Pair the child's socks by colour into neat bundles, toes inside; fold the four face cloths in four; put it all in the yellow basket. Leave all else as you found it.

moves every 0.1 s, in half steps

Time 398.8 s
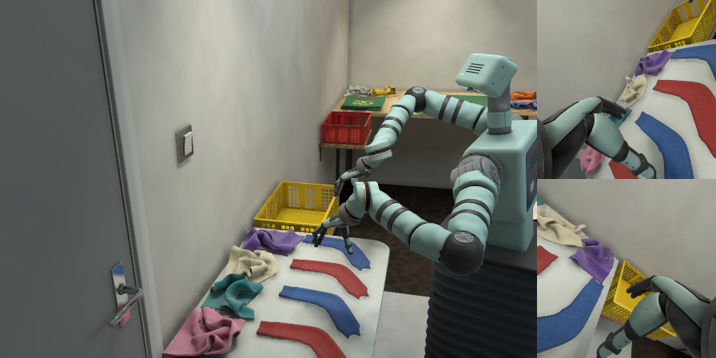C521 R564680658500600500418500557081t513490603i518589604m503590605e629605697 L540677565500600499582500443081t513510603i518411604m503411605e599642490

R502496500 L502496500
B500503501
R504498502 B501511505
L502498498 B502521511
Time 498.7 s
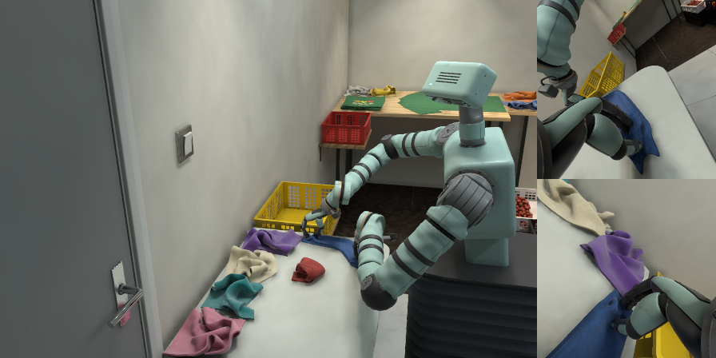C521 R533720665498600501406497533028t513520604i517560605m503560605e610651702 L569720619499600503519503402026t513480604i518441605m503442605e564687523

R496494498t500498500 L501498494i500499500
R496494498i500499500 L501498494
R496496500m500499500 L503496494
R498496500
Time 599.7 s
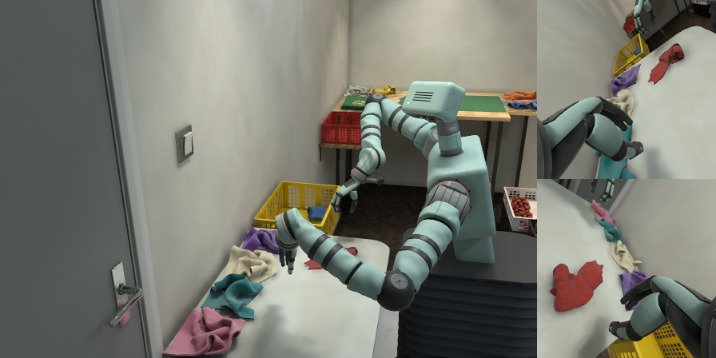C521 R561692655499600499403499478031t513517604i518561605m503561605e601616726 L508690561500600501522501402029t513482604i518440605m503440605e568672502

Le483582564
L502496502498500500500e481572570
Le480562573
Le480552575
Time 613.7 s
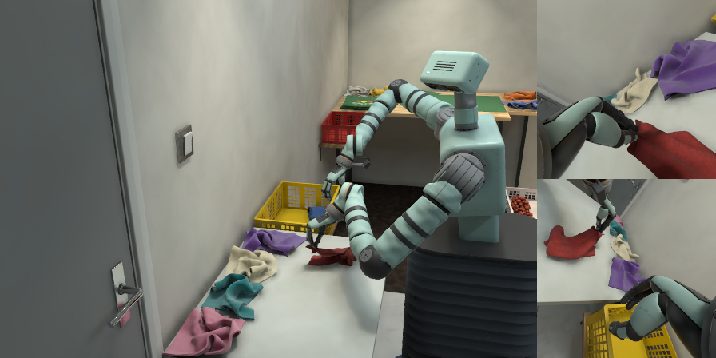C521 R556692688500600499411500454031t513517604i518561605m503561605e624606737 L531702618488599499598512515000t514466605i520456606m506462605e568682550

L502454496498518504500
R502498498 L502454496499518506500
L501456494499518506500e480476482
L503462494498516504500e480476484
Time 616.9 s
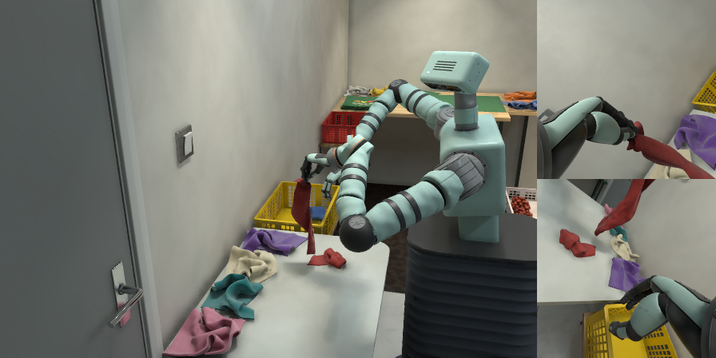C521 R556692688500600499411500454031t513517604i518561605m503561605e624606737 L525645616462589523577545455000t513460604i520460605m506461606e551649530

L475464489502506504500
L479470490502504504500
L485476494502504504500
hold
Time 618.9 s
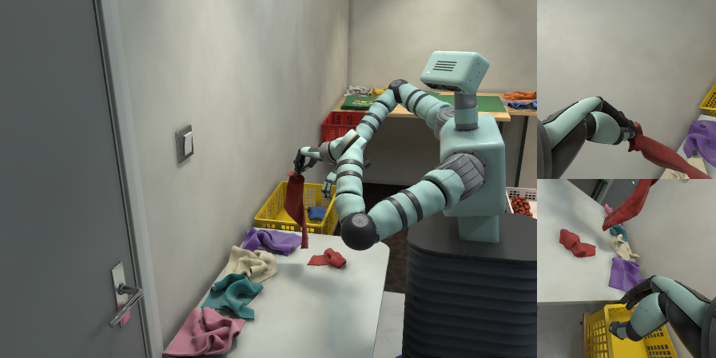C521 R556692688500600500411500454031t513517604i518561605m503561605e624606737 L520640615460588525575547453000t513460604i520460605m506461606e551646526

hold
hold
hold
hold
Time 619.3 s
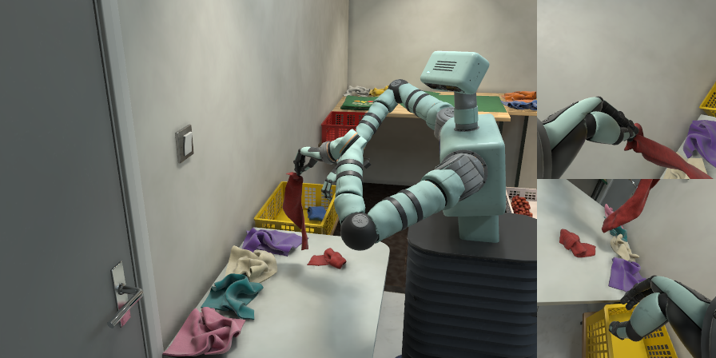C521 R556692688500600500411500454031t513517604i518561605m503561605e624606737 L520640615460588525575547453000t513460604i520460605m506461606e551646526

hold
hold
hold
hold
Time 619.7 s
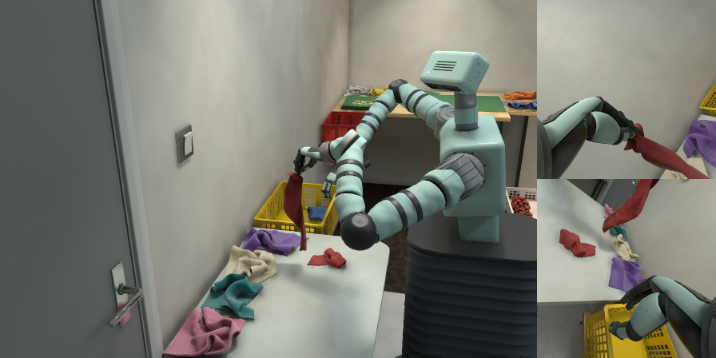C521 R556692688500600500411500454031t513517604i518561605m503561605e624606737 L520640615460588525575547453000t513460604i520460605m506461606e551646526

hold
hold
hold
hold
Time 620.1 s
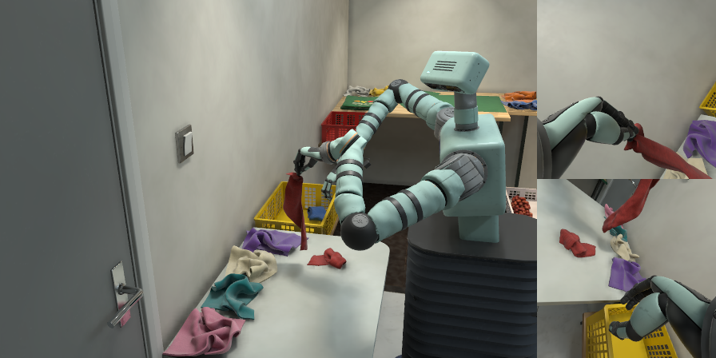C521 R556692688500600500411500454031t513517604i518561605m503561605e624606737 L520640615460588525575547453000t513460604i520460605m506461606e551646526

hold
hold
hold
hold
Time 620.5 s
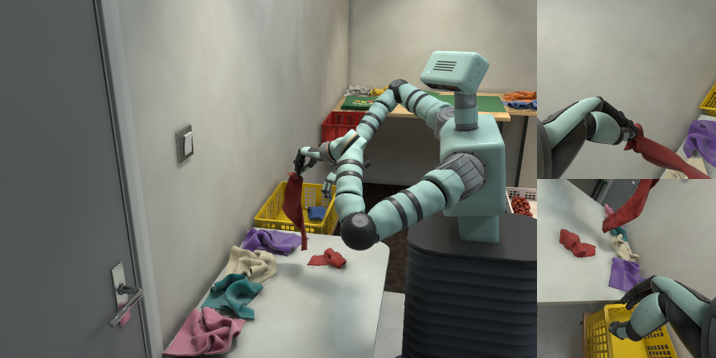C521 R556692688500600500411500454031t513517604i518561605m503561605e624606737 L520640615460588525575547453000t513460604i520460605m506461606e551646526

hold
hold
hold
hold
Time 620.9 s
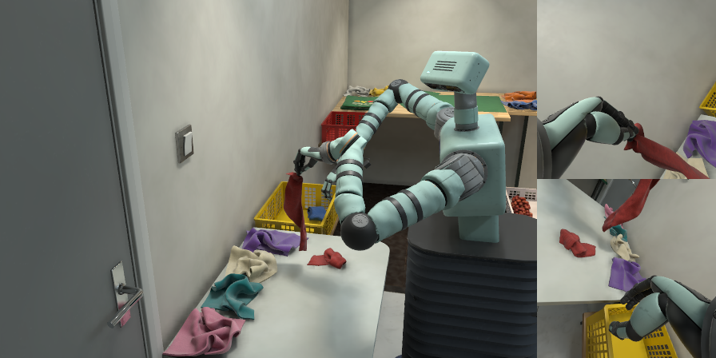C521 R556692688500600500411500454031t513517604i518561605m503561605e624606737 L520640615460588525575547453000t513460604i520460605m506461606e551646526

hold
hold
hold
hold
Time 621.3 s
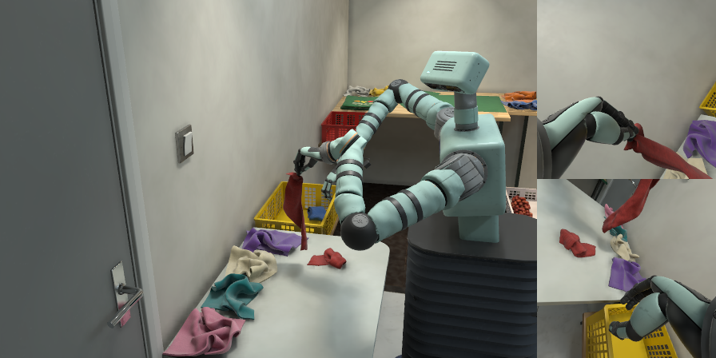C521 R556692688500600500411500454031t513517604i518561605m503561605e624606737 L520640615460588525575547453000t513460604i520460605m506461606e551646526

hold
hold
hold
L491498489500502500500
L478498478500506500500
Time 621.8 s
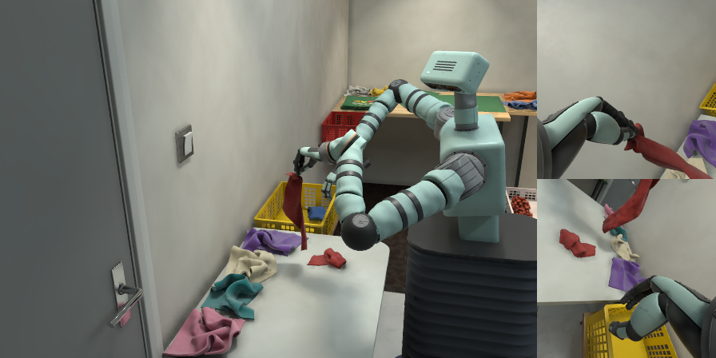C521 R556692688500600499411500454031t513517604i518561605m503561605e624606737 L519640614460588525574547453000t513460604i520460605m506461606e552646525

L469496469500508498500
L462498460498508498500
L459500456498510500500
L461500456500510500500
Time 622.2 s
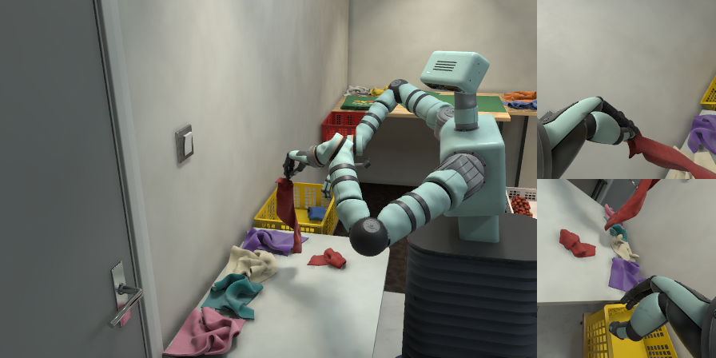C521 R556692688500600499411500454031t513517604i518561605m503561605e624606737 L511640606463589527571546447000t513460604i520460605m506461606e556646517

L463500458500510498500
L468502461500512498500
L474502463500512500500
L478504466498510500500
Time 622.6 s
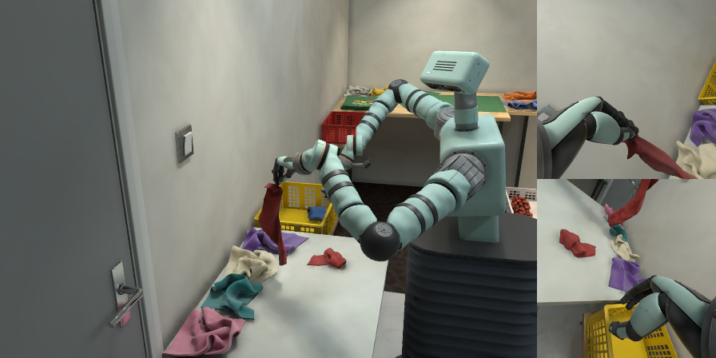C521 R556692688500600499411500454031t513517604i518561605m503561605e624606737 L503641597467590530567545440000t513460604i520460605m506461606e561645510

L483506470498510498500
L487508473498512498500
L492508477498512498500
L498514480498510496500
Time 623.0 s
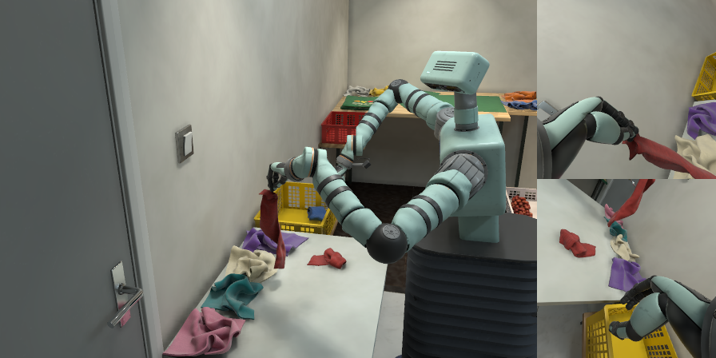C521 R556692688500600500411500454031t513517604i518561605m503561605e624606737 L500643591471591531562542434000t513460604i520460605m506461606e564644507

L502524484496510496500
L507532487496510496500
L509530491496508496500
L509522493496506498500
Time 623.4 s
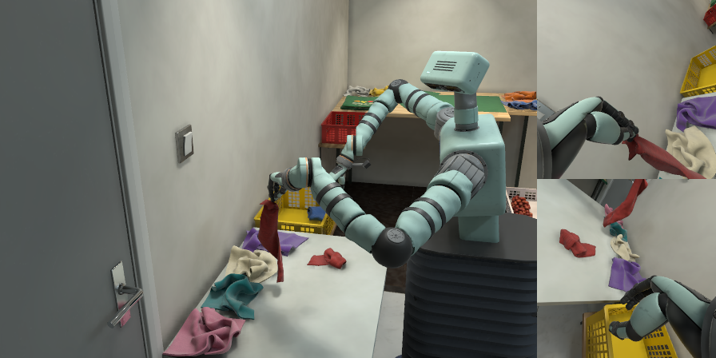C521 R556692688500600500411500454031t513517604i518561605m503561605e624606737 L501650588476592530558539428000t513460604i520460605m506462605e566646505

L508510497498504498500
L504502500
hold
hold
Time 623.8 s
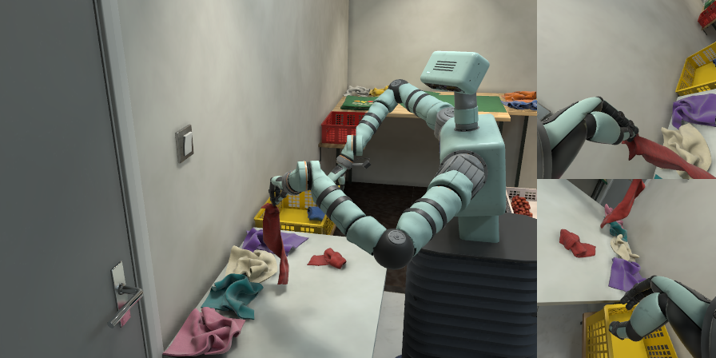C521 R556692688500600500411500454031t513517604i518561605m503561605e624606737 L501652588477593530557537427000t513459604i520460605m506462605e566647504

hold
hold
hold
L502494500
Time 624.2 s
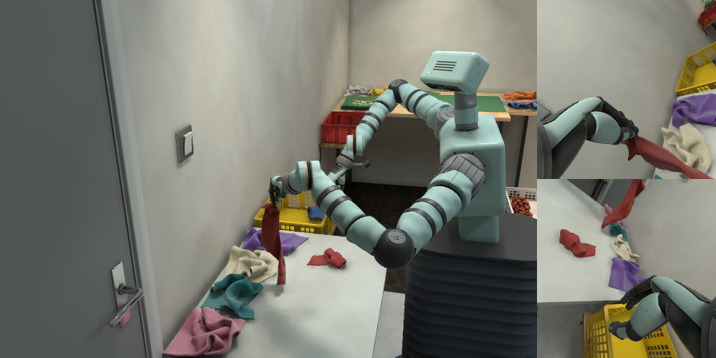C521 R556692688500600500411500454031t513517604i518561605m503561605e624606737 L501652588477593530557537427000t513459604i520460605m506462605e566647504

hold
hold
hold
hold
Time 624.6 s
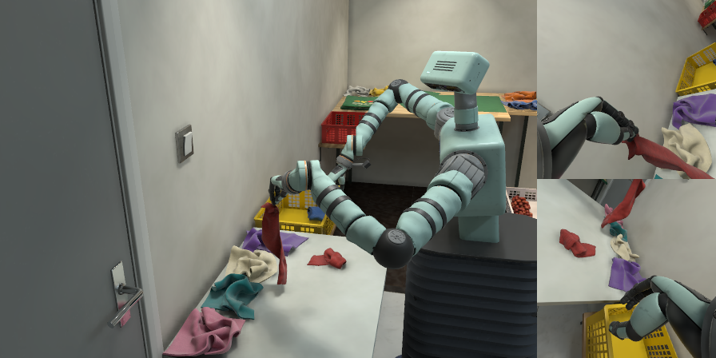C521 R556692688500600500411500454031t513517604i518561605m503561605e624606737 L501652588477593530557537427000t513459604i520460605m506462605e566646504

hold
hold
hold
L510502497500502500500
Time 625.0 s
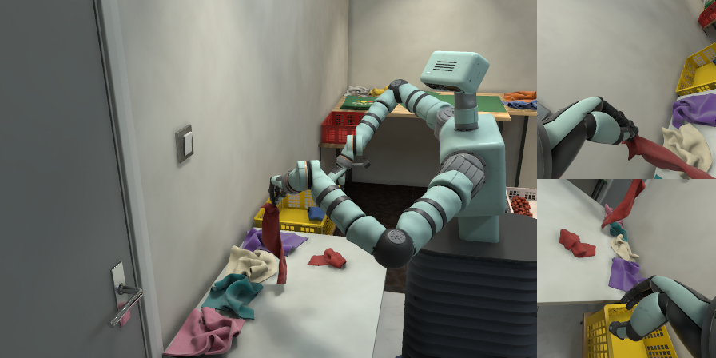C521 R556692688500600500411500454031t513517604i518561605m503561605e624606737 L501652588477593530557537427000t513459604i520460605m506462605e566646504

L515506492
L521508490498504498500
L525512487496504498500
L529516485496504498500e517508488
